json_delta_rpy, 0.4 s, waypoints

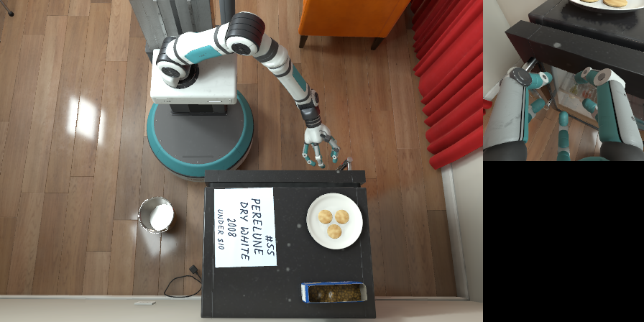R 373 560 827, 75 33 -57, -18 -73 -66, 71, tips 0 -43 147, 41 -13 146, 25 35 146, -26 35 146, -41 -13 146. Camera 775 239 2324, -26 0 -97, 0 100 0

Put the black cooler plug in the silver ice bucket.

{"arm": {"position": {"x": 6.3, "y": 0.9, "z": 0.6}, "rotation": {"roll": 0.0, "pitch": 0.1, "yaw": -0.8}, "thumb": {"thumb_x": 0.0, "thumb_y": -0.2, "thumb_z": 0.2}, "index": {"index_x": 0.9, "index_y": -0.4, "index_z": -0.2}, "middle": {"middle_x": 0.4, "middle_y": 0.3, "middle_z": -0.3}, "ring": {"ring_x": 0.0, "ring_y": 0.3, "ring_z": -0.3}, "little": {"little_x": -0.1, "little_y": 0.0, "little_z": -0.1}}}
